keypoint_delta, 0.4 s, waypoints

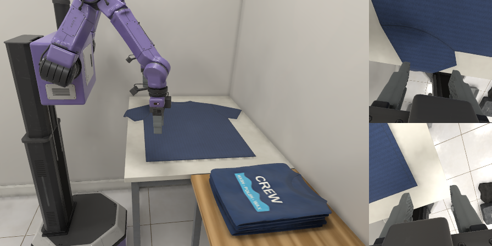R -71 437 866, 4 100 -1, -2 -1 -100, 58. L -194 446 1410, 0 100 0, 16 0 -99, 61. Base. Camera 638, 2 44 90, 100 -6 0

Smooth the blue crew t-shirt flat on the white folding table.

R470577558486500490503500513 L443570521499500508502500493 B500500500
